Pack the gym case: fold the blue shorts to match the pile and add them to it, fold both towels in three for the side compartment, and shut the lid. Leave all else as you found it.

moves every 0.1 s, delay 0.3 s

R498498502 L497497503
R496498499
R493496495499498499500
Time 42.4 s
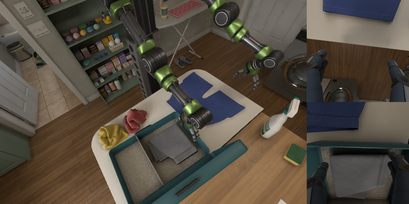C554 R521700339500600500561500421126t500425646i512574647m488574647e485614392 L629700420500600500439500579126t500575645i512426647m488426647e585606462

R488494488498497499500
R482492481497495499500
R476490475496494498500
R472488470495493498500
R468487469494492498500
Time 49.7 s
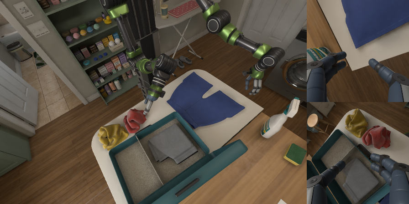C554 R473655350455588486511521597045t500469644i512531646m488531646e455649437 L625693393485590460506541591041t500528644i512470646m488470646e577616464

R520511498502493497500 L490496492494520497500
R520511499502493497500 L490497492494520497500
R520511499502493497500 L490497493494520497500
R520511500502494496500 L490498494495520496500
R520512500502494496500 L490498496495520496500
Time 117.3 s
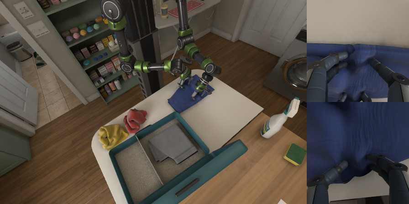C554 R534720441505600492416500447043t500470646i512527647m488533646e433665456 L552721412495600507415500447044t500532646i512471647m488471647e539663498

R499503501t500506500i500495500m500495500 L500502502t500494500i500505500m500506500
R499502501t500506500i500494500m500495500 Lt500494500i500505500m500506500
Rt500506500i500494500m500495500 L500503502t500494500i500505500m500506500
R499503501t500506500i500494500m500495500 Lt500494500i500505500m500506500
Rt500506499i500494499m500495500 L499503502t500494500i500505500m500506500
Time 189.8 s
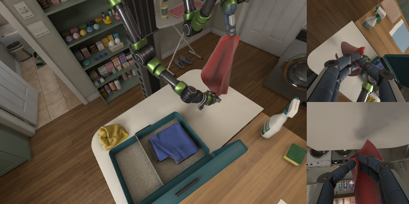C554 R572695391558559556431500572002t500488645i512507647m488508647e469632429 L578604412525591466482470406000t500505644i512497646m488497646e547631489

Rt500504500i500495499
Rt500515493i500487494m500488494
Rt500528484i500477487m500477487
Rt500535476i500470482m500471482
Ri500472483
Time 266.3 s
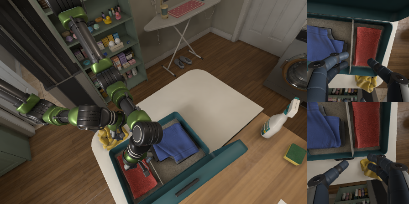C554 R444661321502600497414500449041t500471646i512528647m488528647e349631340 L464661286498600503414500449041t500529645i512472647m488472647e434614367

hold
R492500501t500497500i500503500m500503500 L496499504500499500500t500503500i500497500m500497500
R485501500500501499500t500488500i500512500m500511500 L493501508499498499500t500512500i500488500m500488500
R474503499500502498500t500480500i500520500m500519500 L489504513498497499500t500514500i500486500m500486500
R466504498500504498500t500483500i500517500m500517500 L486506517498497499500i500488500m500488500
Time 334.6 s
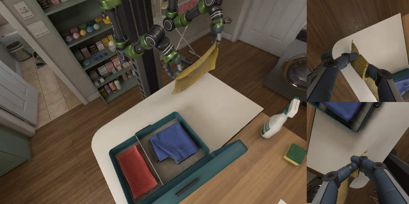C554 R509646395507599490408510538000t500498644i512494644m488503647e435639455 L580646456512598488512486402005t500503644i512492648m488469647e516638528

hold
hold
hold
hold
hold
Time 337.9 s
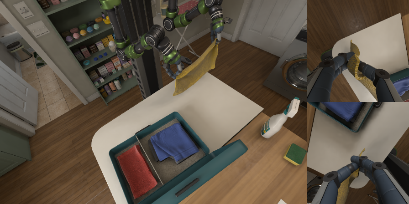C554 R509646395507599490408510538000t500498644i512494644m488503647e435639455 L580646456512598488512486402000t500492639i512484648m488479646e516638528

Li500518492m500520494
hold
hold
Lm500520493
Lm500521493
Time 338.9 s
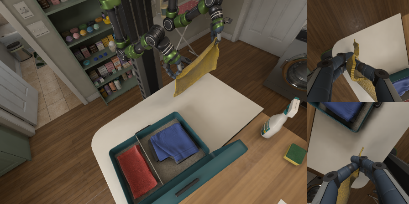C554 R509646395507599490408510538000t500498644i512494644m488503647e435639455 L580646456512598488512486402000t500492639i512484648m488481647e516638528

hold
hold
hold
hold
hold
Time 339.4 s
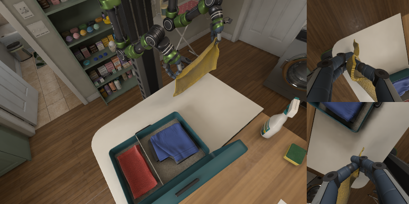C554 R509646395507599490408510538000t500498644i512494644m488503647e435639455 L580646456512598488512486402000t500492639i512484648m488481647e516638528

hold
hold
hold
hold
hold
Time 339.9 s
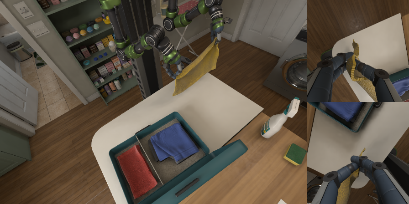C554 R509646395507599490408510538000t500498644i512494644m488503647e435639455 L580646456512598488512486402000t500492639i512484648m488481647e516638528

hold
hold
hold
hold
hold
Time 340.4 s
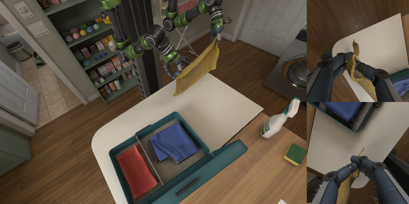C554 R509646395507599490408510538000t500498644i512494644m488503647e435639455 L580646456512598488512486402000t500492639i512484648m488481647e516638528

hold
hold
hold
R497502503 L498501503
R494504506 L497504504
R491509509501500501500 L495508507501500500500
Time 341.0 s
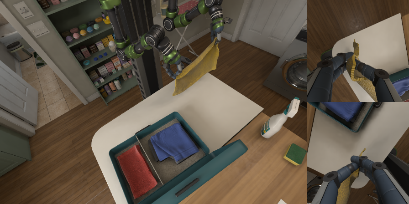C554 R509646395507599490408510538000t500498644i512494644m488503647e435639455 L580646456512598488512486402000t500492639i512484648m488481647e516638528

R488512512 L494512509
R487516513502500501500 L493516511502499501500
R486519514502500501500 L493519511
R487521513502500502500 L493522511502500501500
R488523512 L493523510502500501500
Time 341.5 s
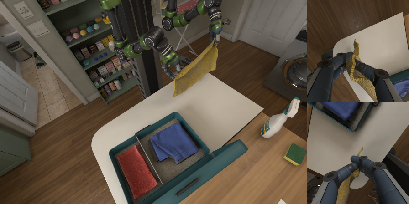C554 R506650398506599491408509538000t500498644i512494644m488503647e430639460 L579649458512599489512487402000t500492639i512484648m488481647e512637531

R491524510501500501500 L493525509502500501500
R492526509501500501500 L493525508502500502500
R493527508502500501500 L494527508
R494528507 L494528507502500501500
R496527504 L496527505502500501500
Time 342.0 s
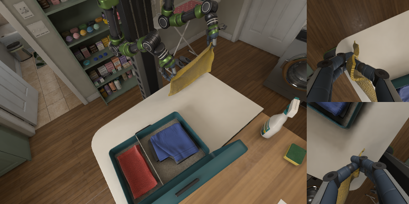C554 R501660403504600494408506538000t500498644i512494644m488503647e422637467 L576660463510599492513491401000t500492639i512484648m488481647e505635536

R498525502501500501500 L499525501502499501500
R504522495501501501500 L504522495502499502500
R510519489502501501500 L510519488502499502500
R515517482502501501500 L515517483503499502500
R517517480502501501500 L518517480503499502500
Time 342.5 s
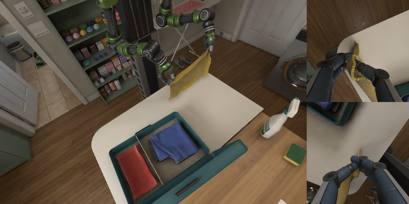C554 R500671405503600496408504538000t500498644i512494644m488503647e419636469 L575671465508600495513494401000t500492638i512484648m488481647e503634538

R517517480501501501500 L517517480503499502500
R516517482501502501500 L516517481503499502500
R514517484501502501500 L514517483502499502500
R513518485502502501500 L513518484502498502500
R513518485502502501500 L513518485503498502500
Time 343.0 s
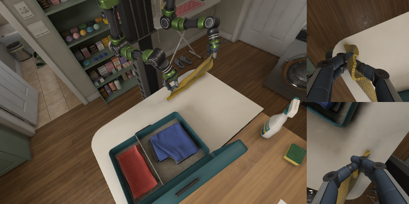C554 R506680398501600499408501540000t500498644i512494644m488503647e427638462 L581680457505600500515499401000t500492638i512484648m488481647e513638531

R514518484502502501500 L513518485503499502500
R514518484501503501500 L514518484503499502500
R513519484501503502500 L514518484502499502500
R513518485 L514518484503499502500
R513518484502502501500 L513518485503499502500i500518492
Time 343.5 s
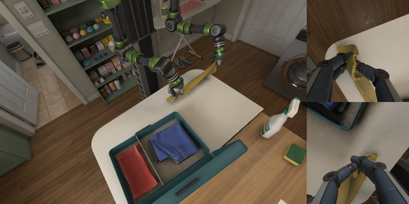C554 R512688390499600502410498543000t500498644i512494644m488503647e435639455 L587688449502600505517504402000t500492638i512484648m488481647e522639523

R513518484502502501500 L513518485503499502500
R514518484502502501500 L513518484503498502500
R514517484502502502500 L514517483503498502500
R514517484502502502500 L514517483503498502500
R514517484502502502500 L514517484503499503500
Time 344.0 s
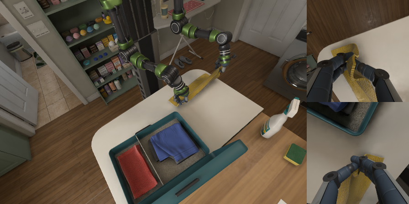C554 R519697382496600505412495546000t500498644i512494644m488503647e443639448 L594697441498599510519510402000t500491638i512484648m488481647e531639514

R514518484502502502500 L514518484504499503500
R513518484503502502500 L514517484504499502500
R513518484503502502500 L514517484504498502500i500519492
R513517484502503502500 L514517484504498502500
R513517484502503502500 L514518484504498503500
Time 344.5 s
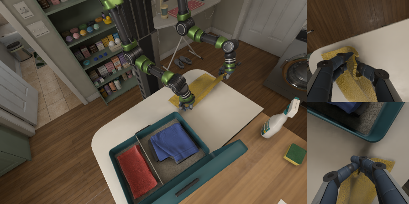C554 R525705375493599508413490548000t500498644i512494644m488503647e452638438 L600705434493599515520516403000t500491638i512484648m488481647e541637504

R514518484502503502500 L513518484504499503500
R514518484502503502500 L513518484504499503500
R513516485502502502500 L512516485504499503500
R511513487502502502500 L512513486504499503500
R508509489502501501500 L509509489503499502500
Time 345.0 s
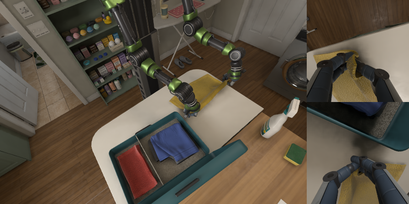C554 R531713368490599513415485551000t500498643i512494644m488503647e463634428 L606713427489597522522524405000t500491638i512484648m488481647e552632492

R506506493502500501500 L506506492
R503503496 L503503497501500500500
hold
hold
hold
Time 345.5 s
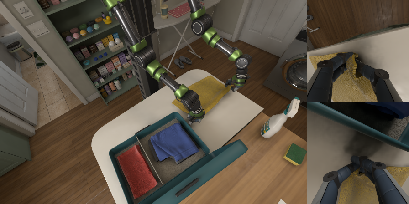C554 R536719362488598517417481552000t500498643i512494644m488503647e471628420 L610719421485595527522530407000t500491638i512484648m488481647e561625482

hold
hold
Rt500527481i500483488m500472483 Lt500506502i500502499m500505500
Rt500515490i500495495m500485490 Lt500539508i500493499m500496500
Rt500491499i500517501m500507497 Lt500546507i500488498m500492499
Rt500477502i500526503m500520499 Lt500549504i500487498m500490499
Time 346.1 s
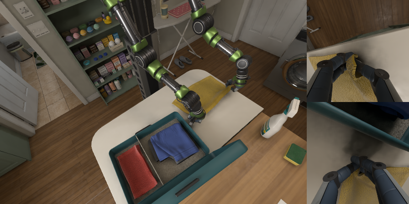C554 R536719362488598516417481552000t500498643i512494644m488503647e471628420 L611719421485595527522530407000t500492638i512484648m488482647e561625481

Rt500472503m500524500 Lt500515501i500493500m500494500
Rt500471504i500523504m500523501 Lt500497500i500499501
Rt500489501i500514501m500510500 Lt500488500
Rt500498500m500502500 Lt500491500
Rt500503500 Lt500496500i500501500
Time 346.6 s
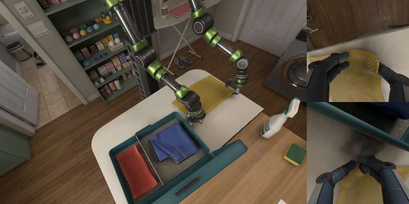C554 R536719362488598516417481552024t500478645i512515646m488521646e471628420 L611718421485595527522530407048t500538645i512472646m488474647e561625481

hold
hold
hold
hold
hold
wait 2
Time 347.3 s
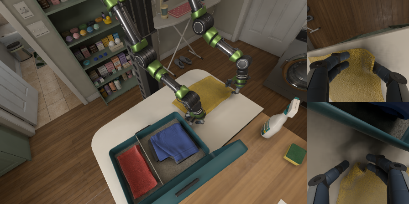C554 R536719362488598517417481552037t500473645i512526646m488526646e471628420 L611719421485595527522530407036t500527646i512474647m488474647e561625481

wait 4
L498498500
hold
hold
L499499501
hold
hold
hold
R501498498 L502498499
R503497496 L505496497
R506494492 L509494493499500500500
R507493490499500499500 L512492492
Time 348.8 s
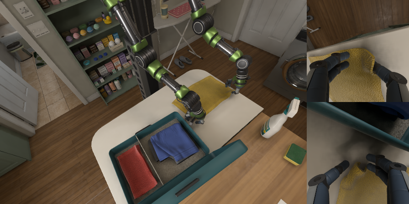C554 R536719362488598517417481552037t500473645i512526646m488526646e471628419 L610718421485595527522530407036t500527646i512474647m488474647e561625481

R507489489499499499500 L513489491498502500500
R506487491498497498500 L513486492497504499500
R506483494498494497500 L511482494495507499500
R506480497498492497500 L509480496494510499500
R505479500498491497500 L506479498494511499500
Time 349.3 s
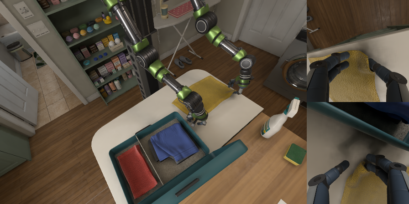C554 R539715358489598515416482551037t500473645i512526646m488526646e473626416 L616715417486596525520528406036t500527646i512474647m488474647e566621478

R504479502498491497500 L505479499494512499500
R504481504499490497500 L502480500495512499500
R504482506499489497500 L500482501496512500500
R503483510498488497500 L498483501496512500500
R502483514498488497500 L499483501496512500500
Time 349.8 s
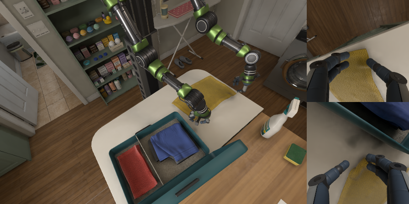C554 R541708357491599511410487541037t500473645i512526646m488526646e471628418 L619707416490598519507520402036t500527646i512474647m488474647e565623481

R502483518498488497500 L498483502497513500500
R502484521498488497500 L497484503497513500500
R502485524498488497500 L496484504497513500500
R501486526499488497500 L495485505497512500500
R501487526499489497500 L494487505497511500500
